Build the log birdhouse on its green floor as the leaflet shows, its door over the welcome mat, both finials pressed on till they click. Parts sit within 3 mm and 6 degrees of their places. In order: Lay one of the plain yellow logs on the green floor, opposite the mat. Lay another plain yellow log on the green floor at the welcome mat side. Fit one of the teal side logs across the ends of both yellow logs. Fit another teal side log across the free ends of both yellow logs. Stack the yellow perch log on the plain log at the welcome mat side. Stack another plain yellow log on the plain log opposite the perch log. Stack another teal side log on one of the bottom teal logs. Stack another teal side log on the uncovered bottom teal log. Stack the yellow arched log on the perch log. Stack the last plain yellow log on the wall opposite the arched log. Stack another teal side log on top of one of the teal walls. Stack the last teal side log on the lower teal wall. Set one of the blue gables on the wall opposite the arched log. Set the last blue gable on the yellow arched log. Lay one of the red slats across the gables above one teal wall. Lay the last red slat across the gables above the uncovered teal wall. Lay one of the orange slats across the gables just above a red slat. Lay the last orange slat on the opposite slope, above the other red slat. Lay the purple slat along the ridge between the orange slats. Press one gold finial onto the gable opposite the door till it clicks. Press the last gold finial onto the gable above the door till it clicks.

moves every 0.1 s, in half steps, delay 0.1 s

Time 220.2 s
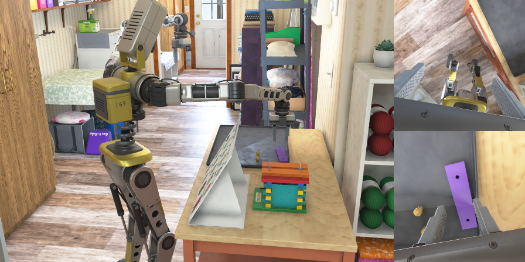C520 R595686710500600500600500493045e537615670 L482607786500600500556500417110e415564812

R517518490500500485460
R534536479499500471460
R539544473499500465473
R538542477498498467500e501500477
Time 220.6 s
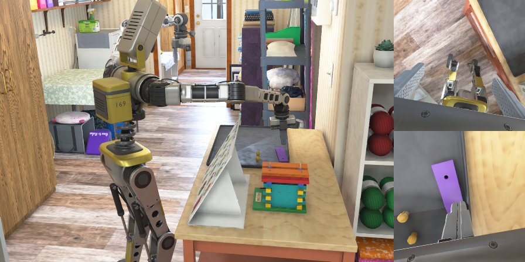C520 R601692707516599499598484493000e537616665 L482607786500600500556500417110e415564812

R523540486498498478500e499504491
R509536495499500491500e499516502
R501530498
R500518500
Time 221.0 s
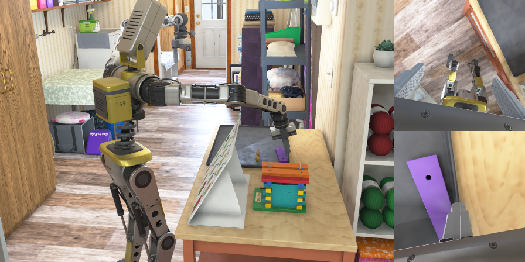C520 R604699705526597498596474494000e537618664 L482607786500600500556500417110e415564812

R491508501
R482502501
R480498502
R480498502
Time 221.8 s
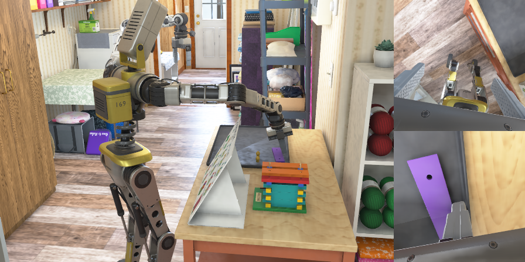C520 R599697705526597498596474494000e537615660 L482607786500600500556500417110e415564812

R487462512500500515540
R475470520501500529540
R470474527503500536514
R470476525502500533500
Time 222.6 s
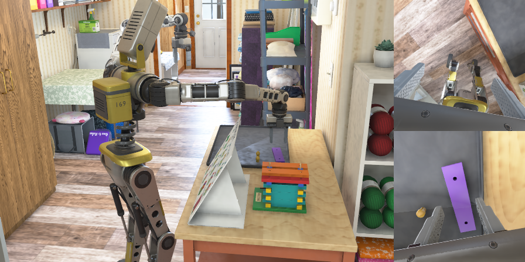C520 R592688711500600500600500493053e537614667 L482607786500600500556500417110e415564812

hold
R499526491
R498552484
R499558487
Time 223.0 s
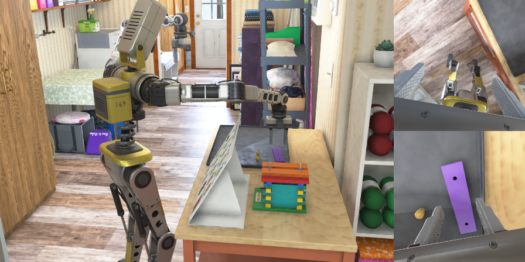C520 R592693709500600500600500493053e537617667 L482607786500600500556500417110e415564812

R502544496
R499536502
R500530500
R500520500
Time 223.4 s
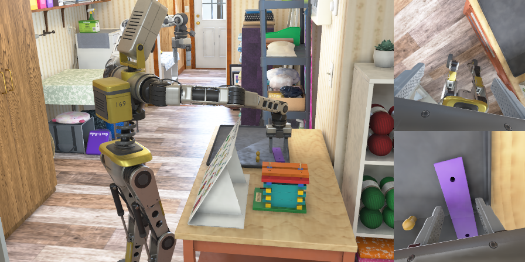C520 R592701709500600500600500493053e537622669 L482607786500600500556500417110e415564812

R500512500
hold
R500502500
R500500500500500500460
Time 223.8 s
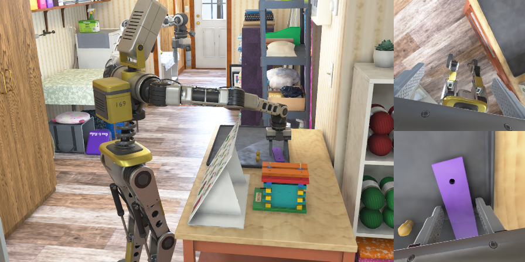C520 R592703709500600500600500493053e537623669 L482607786500600500556500417110e415564812

R500500500500500500460
R500500500500500500460
R500500500500500500490
R500500500500500500490
R500500500500500500490
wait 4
R500476500
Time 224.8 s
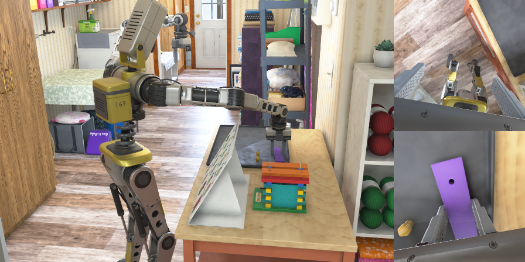C520 R592703709500600500600500493039e537623669 L482607786500600500556500417110e415564812

R501450498500502500500
R499426487500516500500
R496414472499530502500e500442457 Le500500500
R493412443499542502500
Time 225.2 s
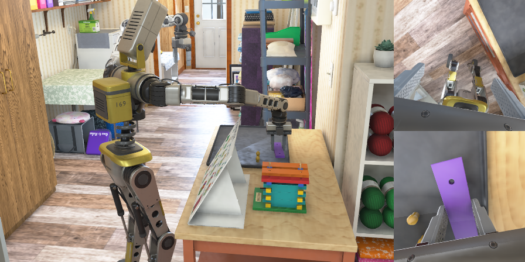C520 R592692707501600500599499486039e537614662 L482607786500600500556500417110e415564812

R490420418499550502500
R488434398500554500500
R488442391500554500500
R486446391499552502500
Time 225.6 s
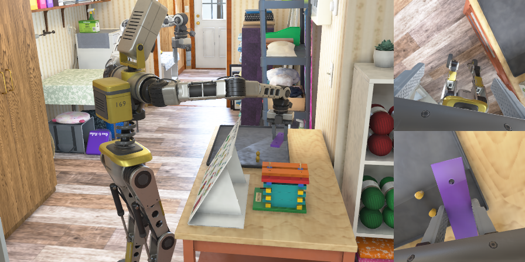C520 R590676689501600500587499451039e533605642 L482607786500600500556500417110e415564812

R486448391499552502500
R488450387499554502500
R486454386500554500500
R487470384500552500500
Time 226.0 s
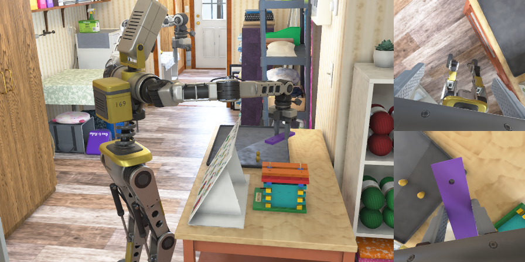C520 R587664665500600500561500421039e524604625 L482607786500600500556500417110e415564812

R486486380499552502500
R488496376499552502500
R487498378498554499500
R487500378498554499500
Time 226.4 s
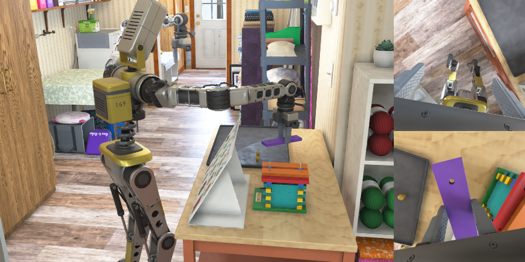C520 R584661639500600501527501404039e515609613 L482607786500600500556500417110e415564812

R486500382500552500500
R488500398500544500500
R490500418500534500500
R496500442497524501500
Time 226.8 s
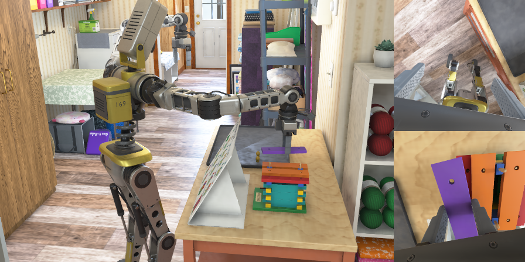C520 R581661616500600501491501400039e509613607 L482607786500600500556500417110e415564812

R495500464497516501500
R498500484
R500500494500502500500
hold
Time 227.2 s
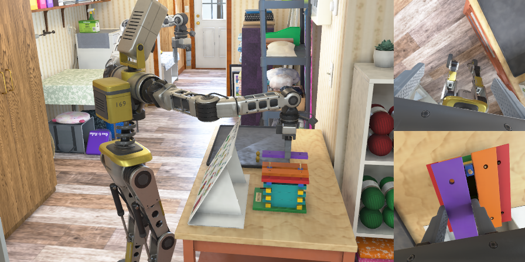C520 R580661609500600500481500402039e509613607 L482607786500600500556500417110e415564812

hold
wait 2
R499500502
hold
hold
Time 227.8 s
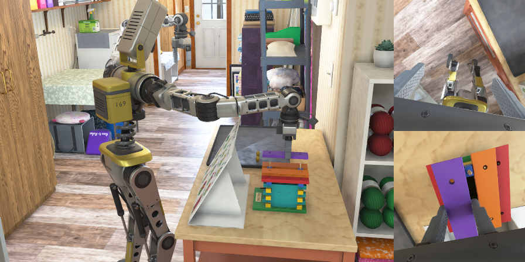C520 R581661609500600500481500402039e509613607 L482607786500600500556500417110e415564812

hold
R497500481
R494502463
R494502463
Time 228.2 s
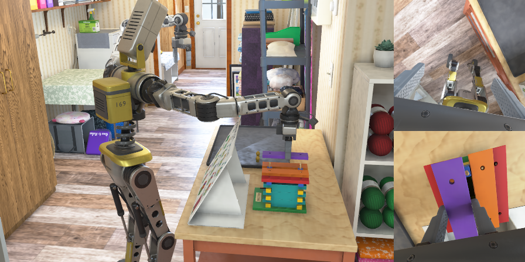C520 R580662605500600500481500402039e508613607 L482607786500600500556500417110e415564812

R495504474
R498508488
R499512497
R500514500
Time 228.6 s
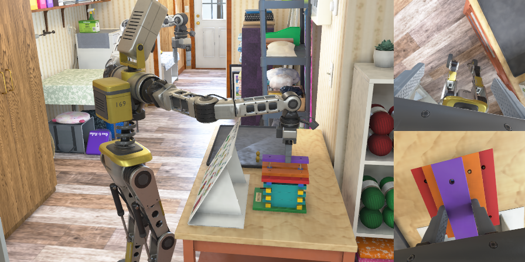C520 R579663602500600500481500402039e508614606 L482607786500600500556500417110e415564812

R500518500
R500524500
R500528500
R500522500
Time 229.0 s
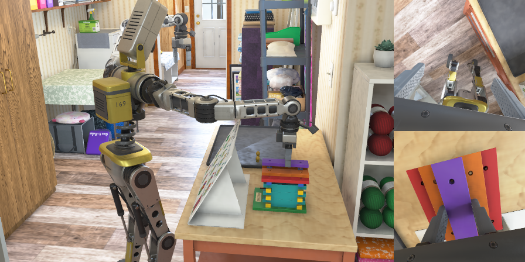C520 R579668602500600500481500402039e508614606 L482607786500600500556500417110e415564812

R500512500
hold
hold
hold
R500500500500500500510
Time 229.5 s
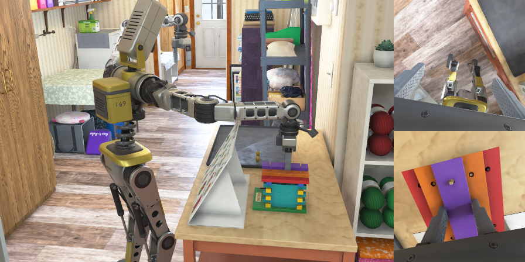C520 R579670602500600500481500402039e507614606 L482607786500600500556500417110e415564812

R500500500500500500509
hold
hold
R500486500
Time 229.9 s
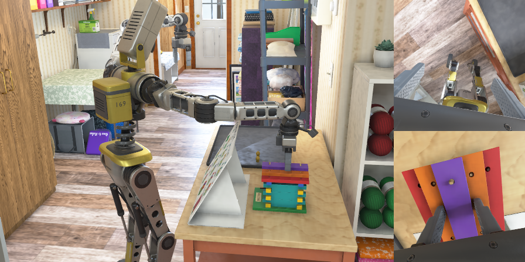C520 R579670602500600500481500402048e507614606 L482607786500600500556500417110e415564812

R500464500
R487450512
R464450531500496500500
R445468545
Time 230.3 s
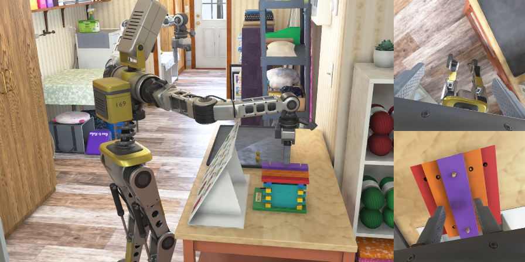C520 R576661605500600500482500402048e504616604 L482607786500600500556500417110e415564812

R439494549500496500500
R446510543500496500486
R461512532
R477510519501498503500
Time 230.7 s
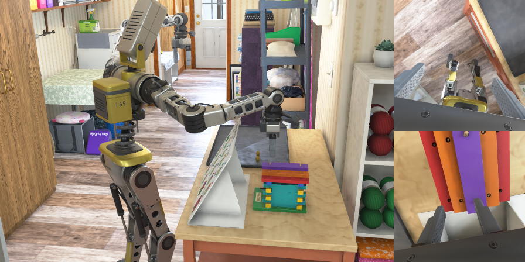C520 R565661614501600499485499401034e496621599 L482607786500600500556500417110e415564812

hold
R497502501
hold
hold
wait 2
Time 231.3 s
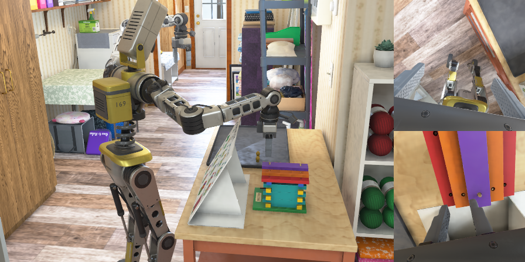C520 R564661614500600500485500401034e495621599 L482607786500600500556500417110e415564812

B501500504
B505500516
B510500533
R502500505 B514501549
L500502504 B517501560
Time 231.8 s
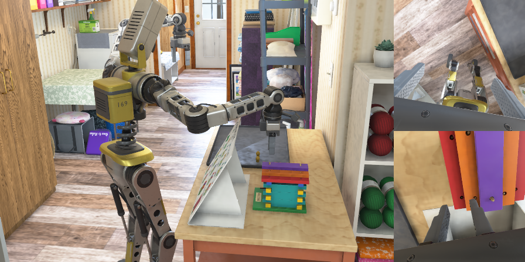C520 R572661625500600500492500400034e507621608 L478607791500600500562500421110e409564813

B519501566
R500500500 L497500501 B520501567
R502500501 B518501563
B515501554
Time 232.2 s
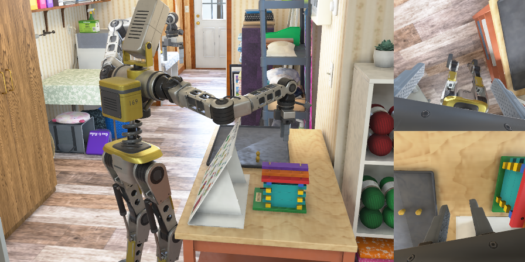C520 R591661662500600500511500401034e531621632 L467607806500600500576500434110e394564814

B511501541
R498500495 B507500525
L503498497
R500502496
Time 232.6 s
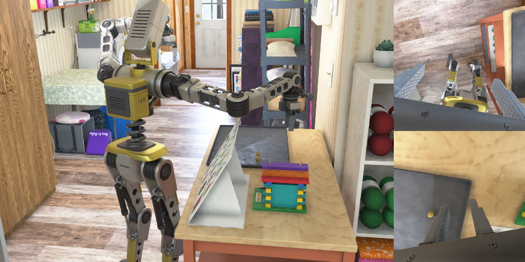C520 R598661683500600499522500402034e539621643 L459607813500600500582500443110e388564813

R500500496
Re498506499
hold
hold
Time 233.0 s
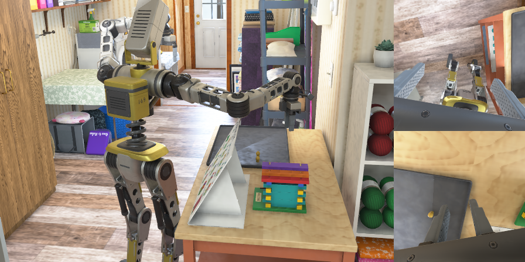C520 R597661681500600500522500402034e539622643 L460607812500600500582500443110e388564813

hold
R483514506
R467524512500498500500
R475520509
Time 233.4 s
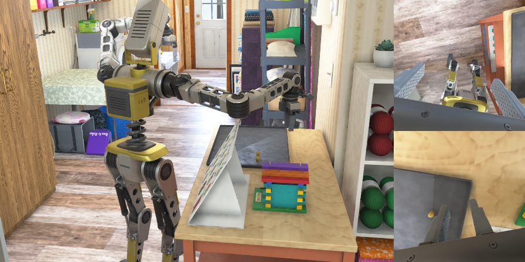C520 R595663682500600500522500402034e537623641 L460607812500600500582500443110e388564813

R490508503
hold
hold
hold
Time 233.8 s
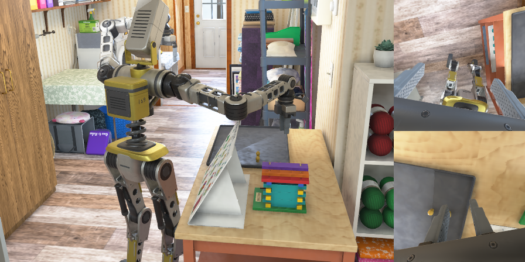C520 R593665683500600500523500403034e536623640 L460607812500600500582500443110e388564813

hold
R501500498
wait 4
Re501486498
Re498478495
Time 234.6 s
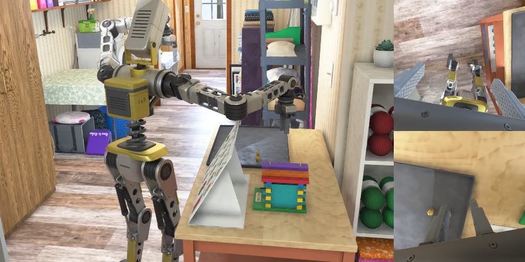C520 R593665683500600500522500403034e536622640 L460607812500600500582500443110e388564813

Re498476495
Re501480498
Re501480498
Re498476495
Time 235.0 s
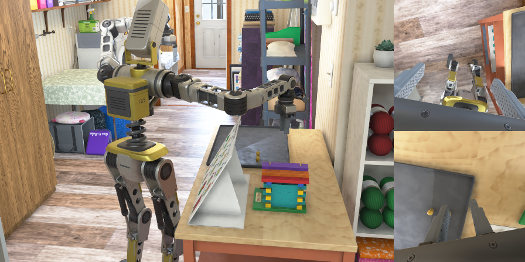C520 R593665683500600500523500403034e536617639 L460607812500600500582500443110e388564813

Re499476497
Re498476499 Le500496500
Re498476499 Le501498498
Re498476499 Le502500496
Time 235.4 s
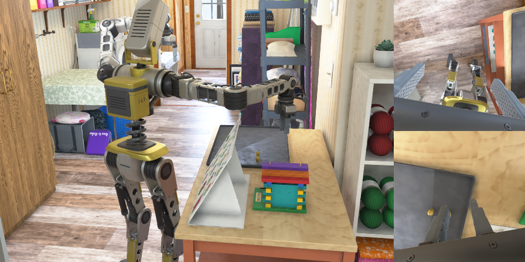C520 R593665683500600500523500403034e536612639 L460607812500600500582500443110e388564813

Re496478498
hold
hold
hold
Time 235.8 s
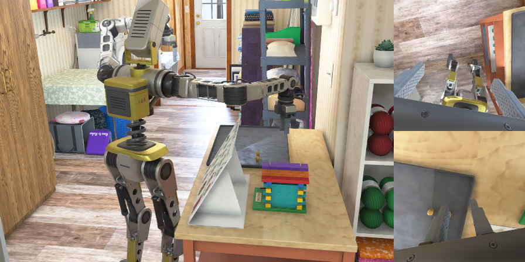C520 R593665683500600500523500403034e536609639 L460607812500600500582500443110e388564813

R490508504
R477518508
R463530511
R450538516500498500500
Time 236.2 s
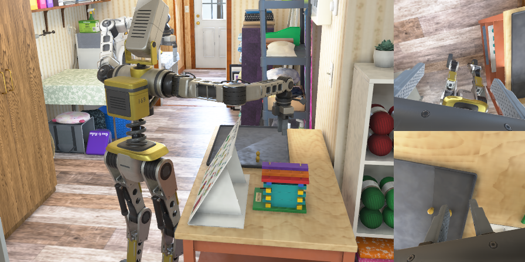C520 R588668684500600500523500403034e534609638 L460607812500600500582500443110e388564813

R432552524500496500500
R420564528
R422560527502498501500
R437548522502496501500
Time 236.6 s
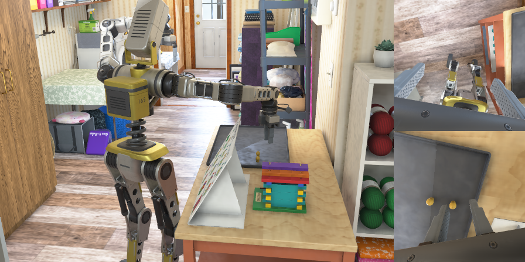C520 R573681690500600500525500403034e530607635 L460607812500600500582500443110e388564813

R455534516
R472522510
R485510505
hold
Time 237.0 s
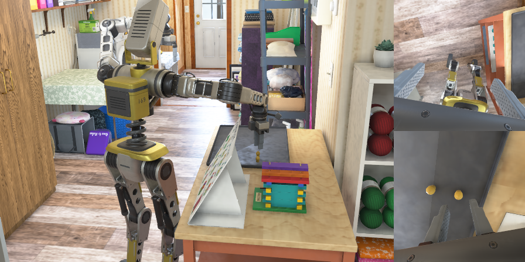C520 R566686692500600500526500403034e530606635 L460607812500600500582500443110e388564813

hold
hold
R500534500
R500566500500498500500
R499564502
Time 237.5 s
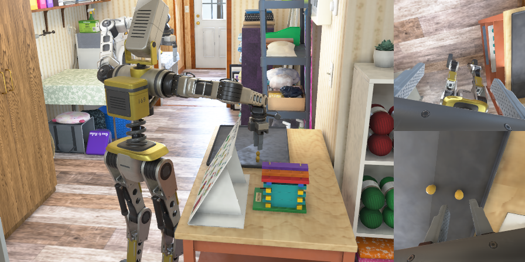C520 R566691692500600500526500403034e532607636 L460607812500600500582500443110e388564813

R500544500
R500530500
R500524500
R500518500
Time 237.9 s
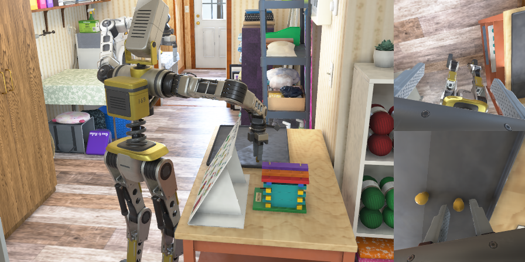C520 R566700692500600500527500404034e535608639 L460607812500600500582500443110e388564813

R500512500
hold
hold
R500500500500500500466
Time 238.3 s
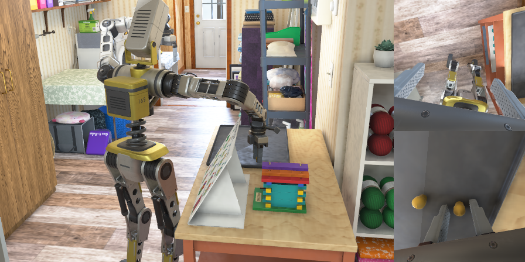C520 R566702692500600500527500404034e536608639 L460607812500600500582500443110e388564813

hold
hold
hold
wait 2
R500474500
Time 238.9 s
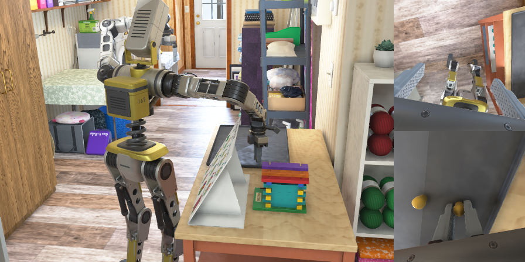C520 R566702692500600500527500404017e536608639 L460607812500600500582500443110e388564813

R502446496
R506422485500506500500
R513408469500510500500e453486466
R526408442500512500500e444488462
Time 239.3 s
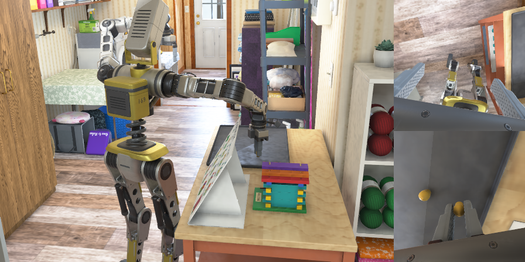C520 R567689690500600500524500403017e529605634 L460607812500600500582500443110e388564813

R537418416499514502500e448492468
R545428400499516502500
R548434392500516500500
R547438390500516500500
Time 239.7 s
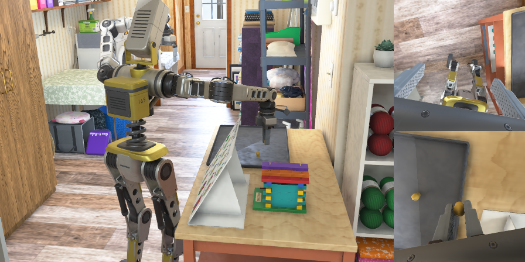C520 R575672672500600500514500401017e518603628 L460607812500600500582500443110e388564812

R544442388498516499500e480492492
R536456381498516499500e481496492
R528472373498516499500e485500494
R525486370500516500500e493502497
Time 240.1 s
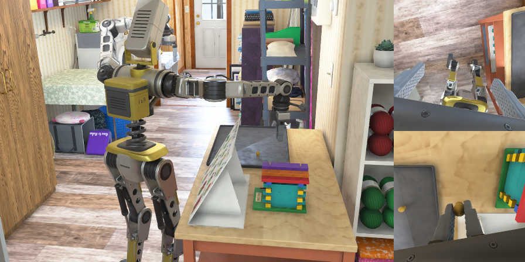C520 R583661647500600501502501400017e514601626 L460607812500600500582500443110e388564812

R523496369500516500500e508508501
R520502368498516499500e516510504
R519502369498516499500e528512511
R516502388498514499500e534512516
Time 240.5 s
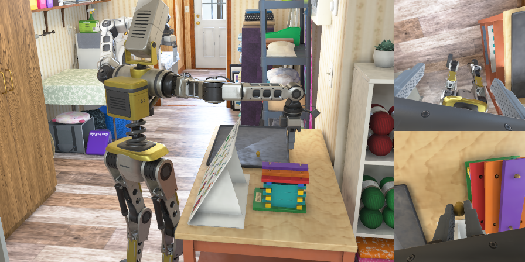C520 R588660619500600501490501401017e517604627 L460607812500600500582500443110e388564812

R513502410498510499500
R509502437496506500500
R505502461496504500500
R503502482
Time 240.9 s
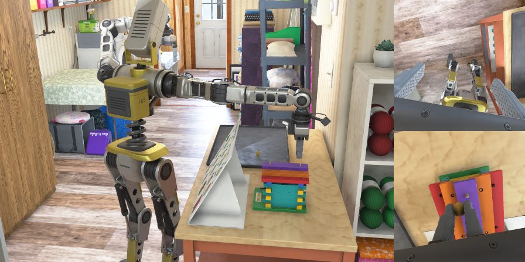C520 R590660602500600501483501401017e525605631 L460607812500600500582500443110e388564813

hold
hold
hold
R502506496
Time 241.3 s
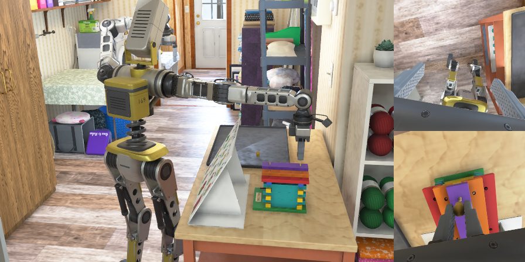C520 R590660600500600500483500401017e525606631 L460607812500600500582500443110e388564813

R502512494
R503514497
R503512499
R500512500
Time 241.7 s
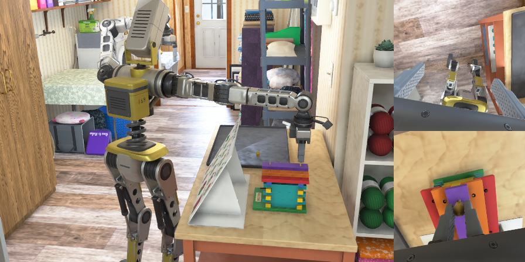C520 R591663600500600500483500402017e526607632 L460607812500600500582500443110e388564813

R500514500
R500518500
R500520500
R500518500
